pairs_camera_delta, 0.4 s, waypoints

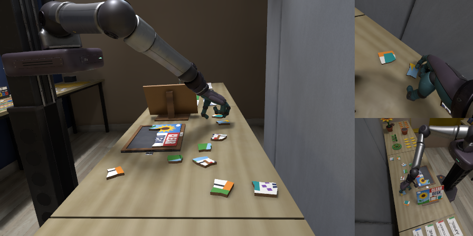R 162 -2 1021, 6 91 41, 100 -6 0, 38, tips 15 11 114, 15 83 115, 6 43 74, -10 40 66, -21 39 59. Base. Camera 319, -7 -96 -27

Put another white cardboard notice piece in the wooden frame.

position x=+36 y=+6 z=+4 rotation rx=+1.1 ry=-1.3 rz=-1.0 grip=-1 thumb thumb_x=+0 thumb_y=+0 thumb_z=+0 index index_x=+0 index_y=+0 index_z=+0 middle middle_x=+0 middle_y=+0 middle_z=+0 ring ring_x=+0 ring_y=+0 ring_z=+0 little little_x=+0 little_y=+0 little_z=-1 | base forward=+0 left=+0 turn_left=+0.0
